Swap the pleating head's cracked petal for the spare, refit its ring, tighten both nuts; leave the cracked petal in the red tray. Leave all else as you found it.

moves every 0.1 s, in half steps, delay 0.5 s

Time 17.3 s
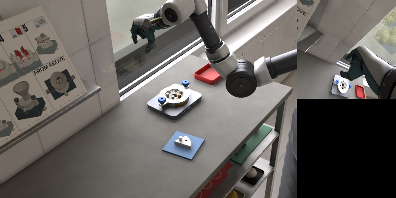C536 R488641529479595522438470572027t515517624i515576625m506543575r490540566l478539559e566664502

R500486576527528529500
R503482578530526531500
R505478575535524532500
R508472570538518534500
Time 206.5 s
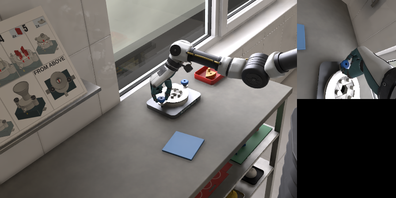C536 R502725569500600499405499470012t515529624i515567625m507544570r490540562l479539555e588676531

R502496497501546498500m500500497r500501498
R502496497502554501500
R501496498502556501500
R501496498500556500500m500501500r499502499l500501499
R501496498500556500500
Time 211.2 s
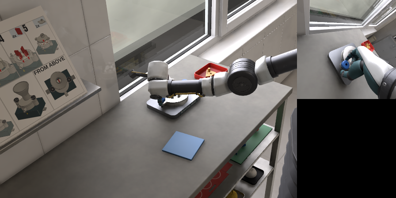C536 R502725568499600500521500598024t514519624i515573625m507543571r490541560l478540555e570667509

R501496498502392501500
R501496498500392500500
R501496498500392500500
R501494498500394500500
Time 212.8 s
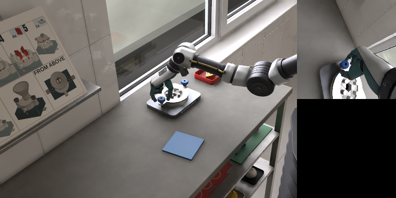C536 R502725569500600500400500495022t515521624i515572626m506543574r490540566l479539559e591682527

Rt502519494i504476492m500500497r500500498l500501498
Rt503532487i506464484r500500497l501500497
Rt504536484i507461481m500500497r500500497l501500497
Rm500500497r500500497l501501498
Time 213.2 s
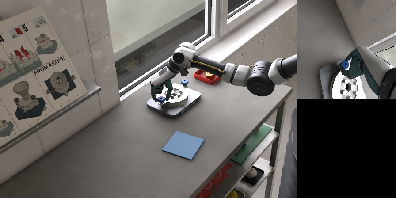C536 R502725569500600500400500495015t515526624i515569626m506544574r490540566l479539559e591682527

Rm500500497r500500497l501500498
Rm500500497r500500497l500500498
Rm500500497r500500497l500500498
hold
R502496497500504500500m500500497r500501497l500501498
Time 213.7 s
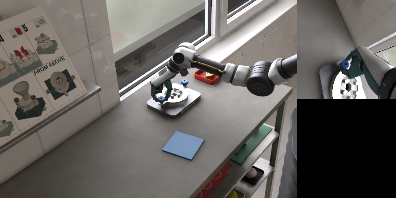C536 R502725569500600500400500495012t515528624i515566625m507544571r490540563l479539556e591682527

R502496497500520500500
R502496497500540500500t505535484m500500497l500501498
R502496497500552500500m500501498r499501499
R501496498500554500500
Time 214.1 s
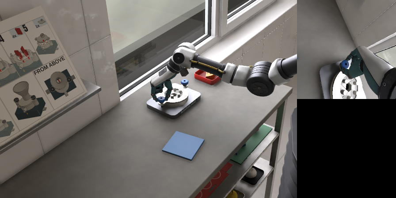C536 R502725569500600500400500495012t515528624i515566625m507544567r490540559l479540554e591682527

R501496498500554500500
R501496498500552500500r500502499l500501500
R501496498503552499500
R501496498501554498500
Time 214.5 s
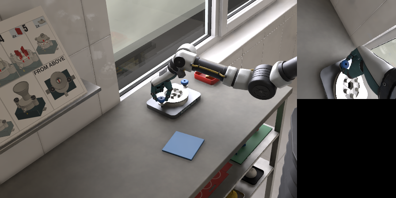C536 R502725569500600500401500513012t515528624i515566625m507544564r490541557l479541552e592684525

R501494498500554500500
R501494498500554500500
R501496498502554501500
R501496498502554501500
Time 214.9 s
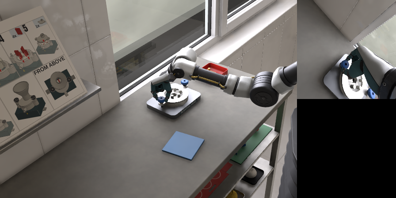C536 R502725569500600499412500547012t515528624i515566625m507545563r490543556l478542551e592688519

R501494498500554500500
R501494498501554498500t507537483i507464482
R501494498501554498500
R501494498500552500500
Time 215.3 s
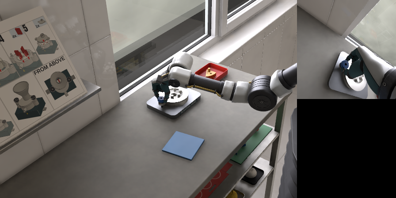C536 R502725569500600499435500576012t514528624i515565625m507545563r490543556l478542551e589688513

R501494498500554500500
R501494498500554500500
R501496498500554500500
R501496498500550500500t512538483i506465483
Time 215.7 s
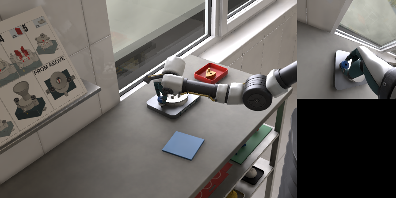C536 R502725569500600500466500594013t513527624i516565625m507545563r490543556l478542551e583684509

R504494498500534500500
hold
hold
Rt516538483
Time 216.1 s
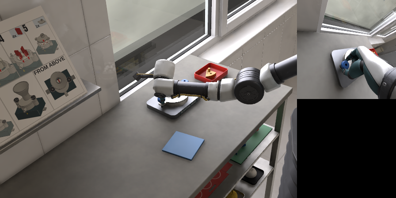C536 R502725569500600500502500600012t510527624i516564625m507545563r490543556l478542551e575676508

hold
hold
Rt512530489i504473489
Rt504511498i501490498
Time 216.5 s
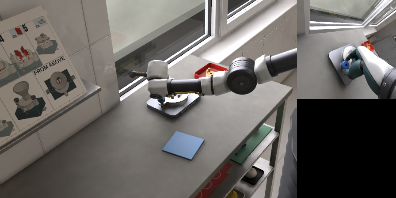C536 R502725569500600500521500598012t509527624i516564625m507545563r490543556l478542551e569666509

Rt499499500i500501500
Rt500497500i501503500
Rt500496500i500505500
Rt503493500i500509500m500499505r500498503l501498503
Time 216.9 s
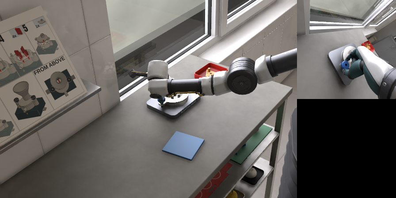C536 R502725569500600500520500598013t511527624i516564625m507545563r490543556l478542551e569666509

Rt505495500i500506500m500498507r500499503l500499503
Rt504498500i499503500m500498507r500498506l500498505
R502494497t502498500i499503500m499500506r500499504l500499503
R502482497t501499500
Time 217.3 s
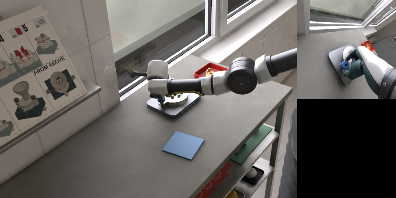C536 R502725569500600500521500598017t509524624i516567625m507545563r490543556l478542551e569666509

R504468498m500501503r500500502l501500502
R510462506500488500500r500500502
R522464518500476500500r500500502
R533470531500468500500r500500502l500500502
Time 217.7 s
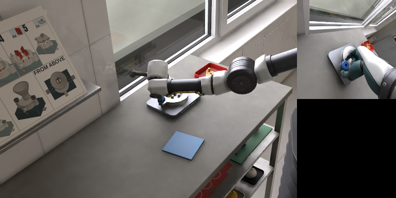C536 R502725569500600499521501598025t514519624i515574625m507542570r490541561l478540555e569666509

R538476538502464501500
R540482539502462501500
R541486540500460500500r500499501
R541488540500460500500
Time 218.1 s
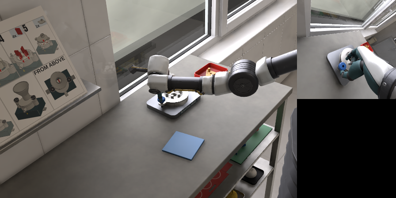C536 R503720570500600499516501599027t514518624i515576625m506543574r490541564l479540558e571668509

R543490541500460500500
R541492540500462500500
R542492543500462500500
R542496543500462500500
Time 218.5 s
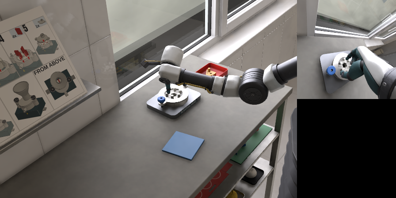C536 R510716578500600500492500600027t514518624i515576625m506544574r490541565l478539559e581680513

R543500541500460500500
R540504539500462500500
R538508538502464501500
R527512525502472501500
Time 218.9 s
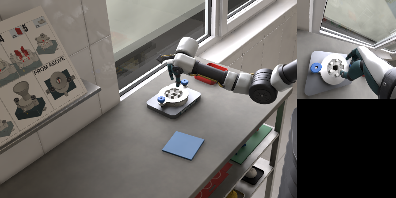C536 R518715586500600499465501594027t514518624i515576625m506544574r490540566l478539559e592686521

R518516513500480500500
R508512502
R503508499
hold
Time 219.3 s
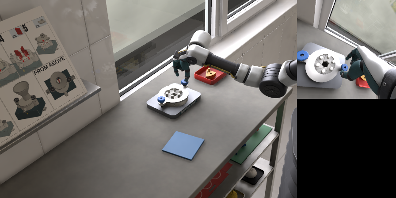C536 R526716595500600500441500581027t514518624i515576625m506544574r490540566l478539560e604688531

hold
hold
R499508497
R499520495
